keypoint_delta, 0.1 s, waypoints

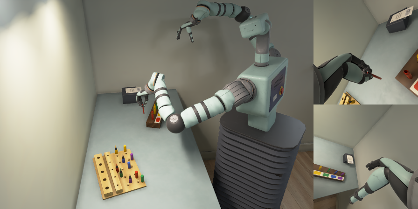R 158 439 1477, 0 100 0, -78 0 63, 81, tips 13 -10 103, 18 89 104, 3 90 105. L -93 755 1271, -1 100 0, 94 0 -34, 0, tips 13 -32 104, 20 -45 106, 5 -43 105. Base. Camera 934, -1 51 86, 100 2 0

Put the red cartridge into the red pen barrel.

R500500500500500499500500499 L549497552500501500502501504t500497499i500500499m500501499 B500500499
